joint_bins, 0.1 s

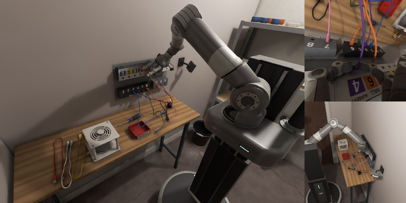R joints 72 54 -52 89 -74 -84 36, 15 -682 1117, 44 -34 -83, 88 34 33, 15, tips 0 -20 157, 30 123 158, 0 18 160, -30 123 158. Torso joints 919. Base. Camera 658 162 1562, -52 -66 -55, -81 58 7

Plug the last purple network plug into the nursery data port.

127 130 125 127 131 125 129 41 128 130 128 128 128 128 128 128 128 128 128 128 127 128 128 128
